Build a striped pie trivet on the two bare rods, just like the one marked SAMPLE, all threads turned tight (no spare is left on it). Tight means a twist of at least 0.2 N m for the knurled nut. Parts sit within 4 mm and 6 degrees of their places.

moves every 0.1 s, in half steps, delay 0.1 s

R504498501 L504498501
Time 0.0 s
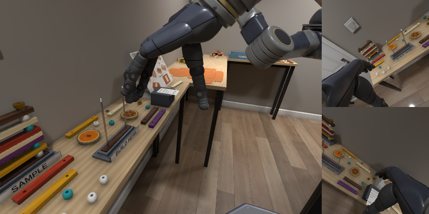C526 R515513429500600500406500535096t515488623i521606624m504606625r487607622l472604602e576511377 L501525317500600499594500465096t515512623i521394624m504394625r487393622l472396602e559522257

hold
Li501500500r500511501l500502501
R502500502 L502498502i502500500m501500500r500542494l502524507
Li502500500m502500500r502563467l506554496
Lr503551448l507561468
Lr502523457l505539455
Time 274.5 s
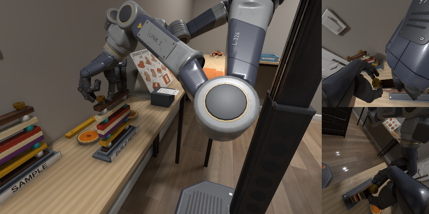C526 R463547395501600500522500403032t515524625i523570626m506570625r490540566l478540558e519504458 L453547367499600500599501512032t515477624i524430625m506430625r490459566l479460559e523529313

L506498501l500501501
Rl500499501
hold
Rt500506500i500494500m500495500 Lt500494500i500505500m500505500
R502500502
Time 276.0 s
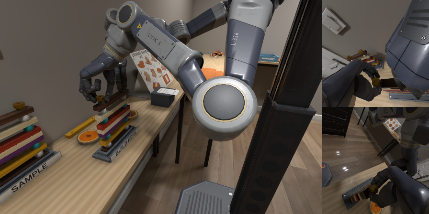C526 R463547396500600500502500400018t514530624i524563626m507564626r490540562l479540555e523511465 L453547367500600499600500492018t516470624i524437625m506436625r491460561l480461555e527527309

R504500501500598500500 L504498501500598500500t500488497r500500497l500500498
R502500502500600500500t503514496r500501497l500500498 L502498502502600500500
R502498502498600500500 L502498502502600500500r499499498l500499498
R503498504500602500500 L503498504502602502500
R503498504500604500500t503513496i498492497r500501498l500501499 L503498504502606502500
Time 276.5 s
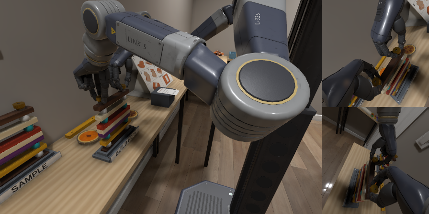C526 R464547395500600500422500437017t515531624i524563626m506564625r490541558l479540553e530521469 L453547367501600499554499416018t516469624i524436625m506436625r490460558l479460552e523516301

R502498502500606500500 L505498503502606502500r500499499l500499499
R500498502500608500500e482486432 L505498503500606502500
R501498504502608502500r499501499l500501499 L505498503500606500500
R503498504502606502500 L505500505500606500500r500498499l500499499e410452548
R503498504500578502500 L505498505500580500500
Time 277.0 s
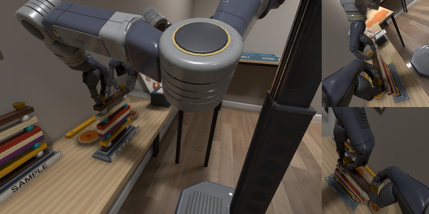C526 R463547395500600500405500530018t516530624i524563625m506563625r490542556l478541551e527518451 L453547367500600500460500409018t516470624i524437625m506436625r490459557l478459551e502505309

R505496503500536500500 L505498503500536500500
R505496503500508500500
hold
hold
hold
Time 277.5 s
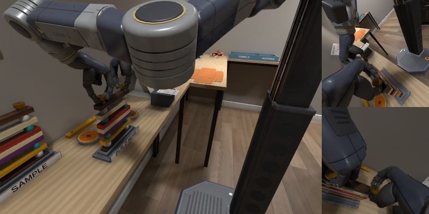C526 R463547396500600500416500554018t515530624i524562625m506563625r490542556l478542551e526517446 L453547367500600500438500422018t516470624i524437625m506436625r490457556l478458551e498503311

Rt501514496i499493498m500495498r500501500 Lt499488497
R502498502500494500500t501507498i499497499m500497499 L502500502500496500500t499494498i500502499m500502499
R502498502500482500500t500499500i500501500m500501500r500499500 L505500503500484500500t500501500i500499500m500499500
R503498504500450500500t500498500i500502500m500502500r500499500 L505500503500448502500t500502500i500498500m500498500
R505498503500416500500t500498500i500503500m500503500e511520575 L504498501500414500500t500502500i500497500m500497500e567534460
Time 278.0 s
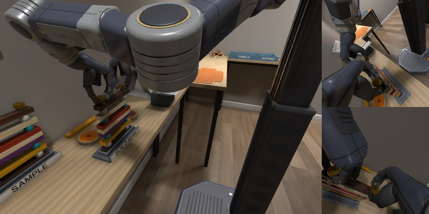C526 R463547395500600500407500537022t516528624i524564625m506564625r490542556l478542551e527519451 L453547367500600500453500412022t515473624i524436625m506436625r490457556l478458551e503506309

R505498503500400500500t499497500i500503500m500504500 L504496501500400500500t500502500i500496500m500496500
R504498501498396500500t499496500i500505500m500504500r500499502l500499502 L504498501500398500500m500496500e580536466
R504500501498396500500m500503500r500499504l500499503 L502498502500398500500t501502500
R504498499498396500500l501498506 L502498500500398500500i500499500
R502498500498398500500r500500506 L502498500500398500500t500501500i500499500r500502503l500501501
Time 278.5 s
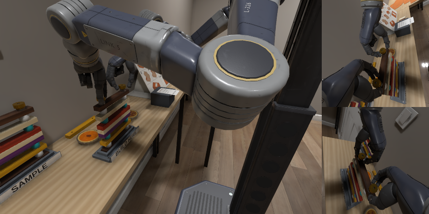C526 R464547396501600501416501446031t515523624i524570625m506569625r490541560l478540554e530521469 L453547367500600499544499410029t516476624i524432625m506431625r490457556l478458551e523515300

R500498502498400500500m501501500l500500503 L502498502500400500500i500498501r500502506l501502505
R500498502498402500500r500500504l500500502 L503498504500402500500t499501500m500499501r500502506l500502504
R502498500498402500500l500500502 L502498502500402500500r500500503l501501506
R502496500498404500500r500500502 L502498500500402500500r500500502l500501504e475530538
R502498500498404500500 L502500500500404500500r500500502l501501504
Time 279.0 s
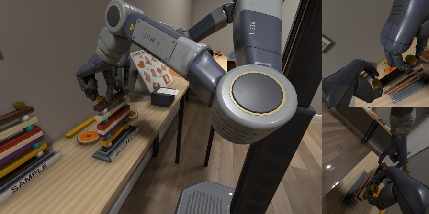C526 R463547396501600501491501400032t515523624i524570625m507570625r490540565l478540559e523511466 L453547368500600500598500481032t515477624i524430626m506430626r490459562l479461557e527524306

R504498499498430500500 L502500500498430500500l500500502
R504496499498468500500 L502500500498468498500r500500502
R505498503 L504500499498492498500r500500502
hold
hold
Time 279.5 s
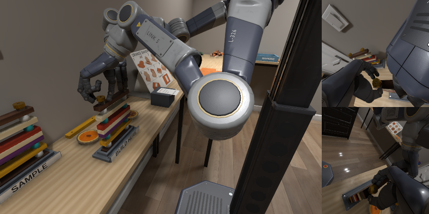C526 R463547395501600499523499403032t515523624i524570625m507570625r490541566l478540559e519504459 L453547367500600500599500513032t515477624i524430626m506430626r490460565l479461559e522527312

L502498502500500500500
Rt500505500i500495500m500495500 L502500502t500495500i500506500m500506500
Rm500490500
Rt500505500i500495500m500495500 Lt500495500i500507500m500506500
R504500501t500505500i500495500m499500500 Lt500496500i500506500m500506500
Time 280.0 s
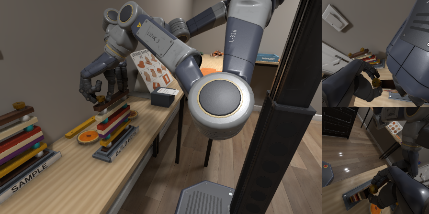C526 R463547395501600500523499403022t515528624i524565625m507565626r490541566l478540559e519504459 L453547367500600500599500513022t515472624i524436626m506435626r490460566l479461559e522527312

Ri500495500 Lt500496500m500501499
Rt500503499i499499499m500496499 Lt500496499i499503499m500503498
Rt500508497i499496498m500493498r500500498l501500499 Lt501490497i499504498m500505497r500500498l500500498
Rt501511497i498494498m500492498r500500497l501500497 Li499505498m500506498r500500497l501500497
R502498502500508500500t501511497 L502498502500510500500m500506498
R503498504500542500500t501508498i499496499m500495498r500500497 L502498502500544500500r500500497l501499497e522484470
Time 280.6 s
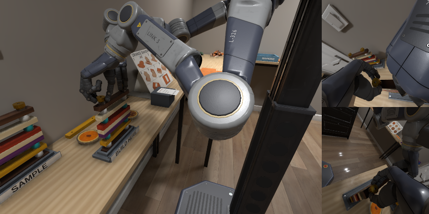C526 R463547395501600500522500403019t515530624i524563625m506564625r490540564l479540557e519505459 L453547367500600500599500512018t515470624i524438626m506435625r490460563l479461557e522527311

R505498503502578502500r500500497l501501498e532550562 L504498501500578500500t500492498r500500497
R507498503500594502500t501509498m500495498l501501498 L506498501500594500500t499491498m500506498l500500498
R504500501498596500500t501511497i499494498m500493497r500500497l500500498 L504498499500600502500t499489497i499506498m500507497r500500497l500500498
R502500502500598500500t501512496i499493498m499492497l500500498 L502498500502602502500t499488496m500508497l500500498
R501498504500598500500r500501497l500500498 L500498500502600502500r499499497l500499498
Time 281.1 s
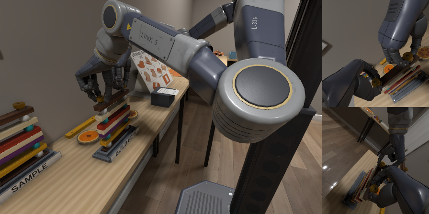C526 R464547395500600500450500413019t515530624i524564625m507565625r490540560l479540554e528518471 L453548367500600499580499440018t516470624i524438625m506436625r491460559l479460554e527517300

R503498504500600500500t501511497l500501498 L500498502502602502500l500499498
R502498502500602500500r500501498l500501498e497508468 L502496502500604502500
R502498502500604500500 L502498502500606500500r500499499l500499499
R503498504500604500500 L502498502500606500500
R501498504500604500500t500510498i499494499m500493498r500501499 L503498504502606500500e412460544
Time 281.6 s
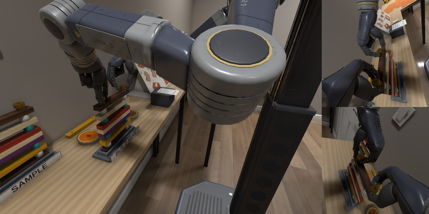C526 R463547395500600499401500489018t516530624i524564625m506564625r490541557l478541551e528520461 L453548367500600499496500400018t516470624i524439625m506436625r490459557l478458551e511508303

R503498504502602502500t500510497i499494498 L503498504500606502500r500498499
R505498503502574502500t500508498i499496499m500496499 L503498504500576502500
R505498503500532500500r499501499 L505498503500532500500
L505498503
Lt499488497m500506498
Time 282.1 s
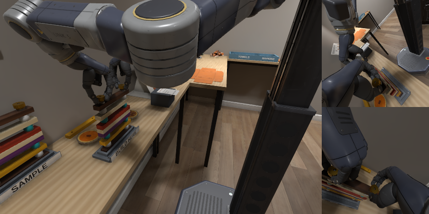C526 R463547395500600500413500549019t515530624i524564625m506564626r490543556l478541551e526517448 L453547367500600501437501422018t516471624i524439625m506437625r490457556l478458551e498502311

Lt498491498i499503499m500504499
hold
Lt499491498
R504498501500496500500t500504499i500498499m500498499 L502500502500496500500t500496499i500502500m500502499
R504498501500490500500t500499500i500501500m500501500 L502500502500490500500t501500500i501500500m500500499
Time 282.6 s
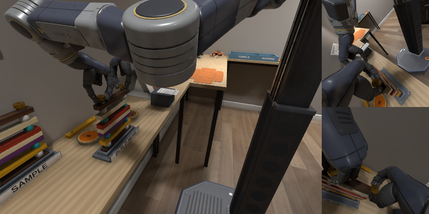C526 R463547395500600500413500549019t515530624i524564625m506564626r490543556l478541551e526517449 L453547367500600500438500422018t516471624i524439625m507436625r490457556l478458551e499503311

R504498501500462500500t500498500i500502500m500502500e501506536 L504500501500460500500t500502500i500498500m500498500e527512478
R503498504500426500500t500497500i500503500m500503500 L505498503500424500500t500503500i500497500m500497500
R505498503500404500500t500496500i500504500m500504500 L505498503500402500500t500503500i499496500m500496501
R504498501498398500500t499496500i500504500m500505500r500499502l500499502e515514575 L504496501500398500500t500504500i500494500m500495500r500501502l500501501e581534459
R504498501498398500500m500503500r500498506l501498505 L504496499500398500500t500504500i500494500r500502506l500500503
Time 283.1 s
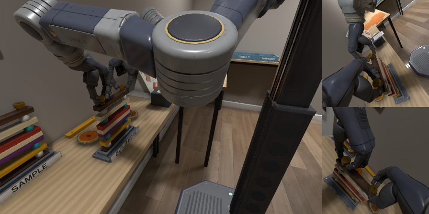C526 R463547396501600500400501493028t516525624i524568625m506568626r490543556l478541551e529520464 L453548368500600500492500400027t516476624i524435625m507432626r490457556l478458551e514510302

R502498502498400500500r500500505l500499504 L502498500500398500500t499501500i500496500r500501504l500501504
R502498500498400500500r500499503 L502500502500398500500r500503504l501503504
R500498500498402500500r500500502l500500502 L502498502500400500500r500502504l501502505
R500496502498404500500r500500502 L502498502500402500500
R500496502498404500500r500501503 L502498502500402500500
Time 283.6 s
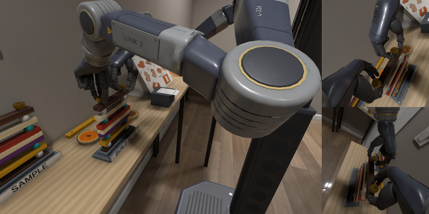C526 R463548396501600501445501416032t515523624i524570625m506570626r490541562l478540556e527516471 L453547367500600499576500435032t515477624i524430625m507430625r490460563l479461557e528517300

R502498500498404500500r500500502l501500502 L502498502500402500500r500500502l500500501e479532536
R502498500498406500500m501500500r500500502 L502500500500404500500l500500501
R504496499498422500500 L502500500500418500500
R504496499498458500500r500499501l500500501 L502500500498454498500r500499501
L504500499498486498500
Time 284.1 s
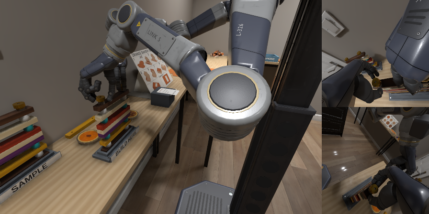C526 R463547395501600500521500402032t515523624i524570625m507570626r490541565l479540559e519504459 L453547368499600501599501511032t515477624i524430625m507430625r490460566l479461559e521525310

R505500503r500499501
R505500503500500502500 L504498501
hold
hold
Rt500506500i500495500m500494500 Lt500493500i500505500m500507500
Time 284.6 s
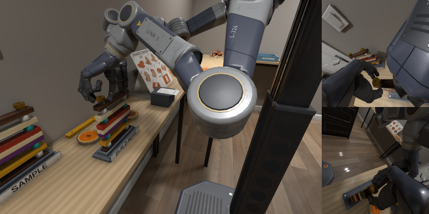C526 R463547396500600500523500403032t515523624i524570625m507570626r490540566l478540559e519504459 L453547367500600500599500513032t515477624i524430625m507430625r490460566l479461560e521525310

Rt500510500 L502500502t500490500m500510500
Rt500504500i500495500m500494500 Lt500495500i500505500m500505500
Rt500504500i500495500m500499499 Li500505500m500500499
Rt500499500i500495500 Li500503500m500502499
Rt501505499i499499500m499496499 Lt500494498i499502499m499505498r500500499
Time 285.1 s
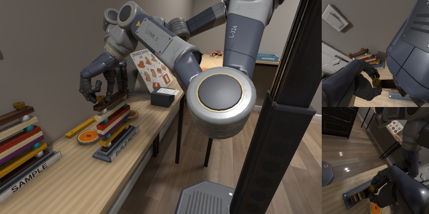C526 R463547395500600500523500403021t515529625i524564626m507566626r490540566l478540559e519504459 L453547367500600500599500513021t515471625i524436626m507434625r490460566l479461560e521525310

Rt501510497i499497498m499493498r500500497l501500498 Lt501489497i499503498m499507498r500500497l501500497
hold
R505500503500514500500t501510497i499495498m500494498r500500497l501501497 L502498502500514500500t501491498r500500497e504490487
R504498501500550500500i499495499r500500497 L502498502500552500500r500500497l501500497
R504498501500580500500l501500498e532548562 L504498501500584500500
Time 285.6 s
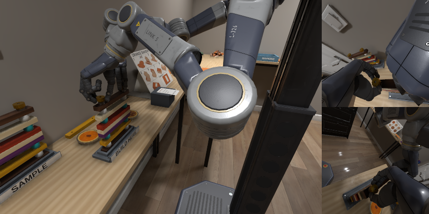C526 R463547396500600500514500401018t515531624i524564625m506565625r490540563l479540556e521508463 L453548367501600500600499503019t515470624i524437625m506436625r490460563l479461557e523523306

R504498501500592500500t501510497r500500497l500500498 L506498501500596502500t500491497i499504499m500506498r500500497
R504498501500594500500 L504498501500598502500t500488497i499505499m500507498r500500497l500500498
R502498502498594500500t501511497i499494498m500493497r500501497l500500498 L502498502502598502500t500487497m500508498l500500498
R502498502498592500500t501513496i499493498m500492497r500501497l500501498 L502498502502598500500r499499497
R503498504500596500500l500501498 L503498504500600500500t499487496i499505499l500499498
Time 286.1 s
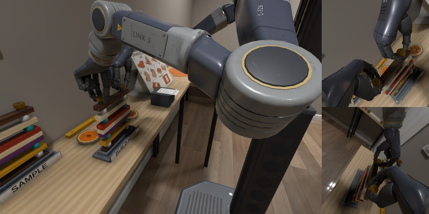C526 R463547395500600500435500424018t515531624i524564625m506565625r490541559l479540553e529518472 L453548367500600500565500424018t516469624i523437625m506436626r491460559l479461553e525512297

R503498504502600500500r500501498l500501498 L503498504500604502500l500499499
R503498504500600500500e489500451 L505498503502606502500
R502498502500600500500 L505500503502606500500r500498499l500499499
R503498504502602500500t502511497r500501499 L505500503500608500500e410462548
R503498504502600500500t501508498i499495499m500494498 L505498503500604500500
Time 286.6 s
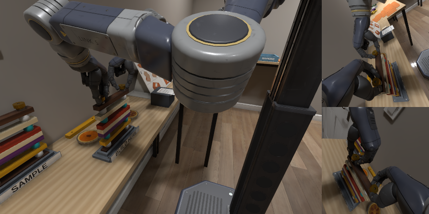C526 R463547395500600499400500506018t515531624i524564625m507565625r490542556l478542551e527518458 L453547367500600500475500403018t516470624i523437625m506437626r490458556l478459551e505504305

R503498504500568502500r499501499 L505498503500570500500
R505498503500528502500t501509498 L507500505500530500500
Rt501510498 Lt498489497i500504499m501506498l500499500
L507500503t497487496m501506497
Li500504499
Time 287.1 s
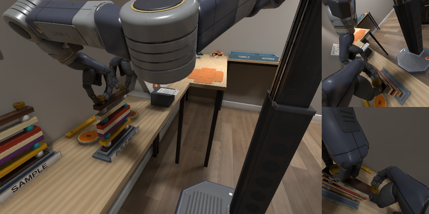C526 R463547395499600500411500545018t515530624i524563625m507564625r489543556l478542551e526516450 L453547367500600501437501422018t516470624i524437625m506437626r490457556l478458551e498501311

Lt498486496
Rt501509498i499496499m499495499 Lt499488497
R502498502500494500500t500504499i500499499m500498499 L505500503498494500500t500495499i500501500m500503499
R502498502500486500500t500499500i500501500m500501500 L505500503498486500500t500501500i500499500m500499500
R503498504500458500500t500498500i500502500m500502500 L505500503500456500500t500502500i500497500m500498500e532512473
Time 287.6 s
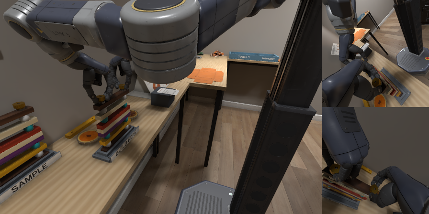C526 R463547395500600500409500542019t515530624i524564625m507565626r489543556l478542551e526517452 L453547367500600500440500420019t514471624i524438625m507436625r490457556l478458551e499502310

R505498503500426500500t500497500i500503500m500503500e508514568 L504500501500422500500t500502500i500496500m500497500
R505498503500408500500t499497500i500504500m500504500 L504498501500402500500t501502499i500495500m500495500
R504498501498402500500t500496500i500504500m500504500r500500503l501498502 L504496501500398500500t501503500i500495500m500495500r500501502l501502502
R504498499498400500500i500503500r500499503l501497503 L504496499500398500500t501503500r500502506l500501503e578526466
R504498499498400500500r500498507l501498505 L502498500500396500500l501502506
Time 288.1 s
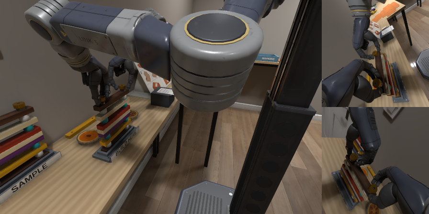C526 R463547396501600500405501470029t515525625i524569625m507570626r490542557l478540552e529520469 L453547367500600500513500401030t514476624i524431625m507430625r490458557l478459552e518509299

R502498502498404500500r500500504 L500498500500400500500t501500500r500501503l500501504
R500498502498408500500r500499503 L502498502500404500500m499500500r500500502
R500498500498410500500r500500502l500500502 L502498502500406500500r500500502l500500502
R502498500498410500500 L502498502500406500500
R502496502498410500500r500500502l500500502 L502500502500406500500r500500502
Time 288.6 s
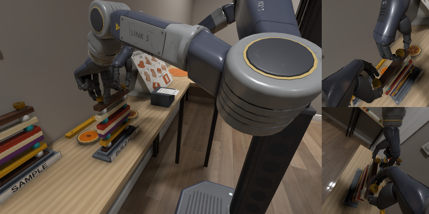C526 R463548396501600501462501408032t515523625i524570625m507570626r490541563l478539557e525513470 L453547367500600500586500449032t515477624i524430625m506430625r490459563l478460557e527515299

R502496502498410500500r500500502l501500502 L502500502500406500500r500500502l501500501
R502498500498422502500 L502498500498416500500r500500502e452528546
R504498499498456502500r500500501 L502498500498452500500l500500501
R504498501500486500500r500499501 L502500500498484500500
hold
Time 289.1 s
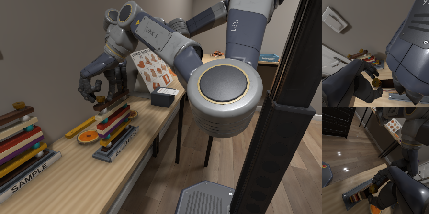C526 R463547395501600500522499402032t515523625i524570625m507570626r490541565l479539559e519504460 L453547367500600500599500512032t515477624i524430625m506430625r490460566l479460559e520522307

hold
L504498501
Rt500503500i500499500m500497500 Lt500499500m500502500
Rt500506500i500490500m500494500 Lt500490500i500509500m500505500
L502500502m500505500
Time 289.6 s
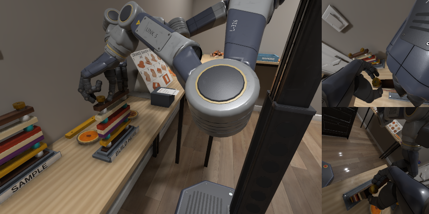C526 R463547396501600500522500402029t515525625i524569625m507569626r490540566l479539559e519504460 L453547367500600500599500512030t515476624i524430625m506431625r490459566l478460559e520522307

R504500501t500505500i500495500m500494500 Lt500496500i500504500m500505500
Rt500505500i499501500m500500499 Lt500502500i499499500m500505500
Rt500504499i499497499m500497499 Lt500495498i499503499m500502499
Rt500508497i499493498m499495497r500501498l500501498 Lt501489497i499506499m500503498r500500497l501500498
Rt500509497i499491498m499493498r500500497l501500497 Li499505499
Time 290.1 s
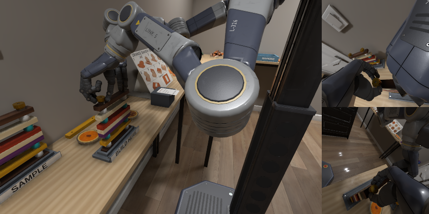C526 R463547395501600500522500402019t515530624i524563626m506565626r490540566l479539559e519504460 L453547367500600500599500512019t515470624i524437625m506435625r490459565l478460559e519522307

Ri499493498r500500497l501500497 Li499505499m500504498r500500497l501500497
R503498504500526502500r500500497l501500497 L504498499500526500500r500500497
R503500504500564502500r500500497e525540559 L504498499500564500500l500500498
R505498503500588500500t502509498r500500497l500500498 L504498501500586500500t499490497i499506498m500505498r500500497l500500498
R506498501500596500500t503511497i499493498m500494497r500500497l500500498e542562536 L504498501500594500500t499489497i499507498m500506498l500499498
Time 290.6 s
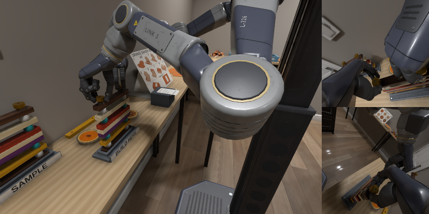C526 R463547396500600500483500401018t514530624i524562625m506565626r490540561l479539555e523511469 L453548367501600499596499474018t516469624i524437625m506435625r490460561l479460555e525517301

R504500501500600500500t503513497i498492498m500492497l500500498e545570503 L502498500500598502500t499487496i499508498m500507498r500499497l500499498
R501498504500600500500t503513496r500501497l500501498 L500498500502596502500t500487496i499507498l500499498
R501498504500598502500 L500498500502596502500r500499498l500499498
R501500504500600502500l500501499 L500498502500598502500r500499498l500499498
R503498504500604500500 L502498502500602500500
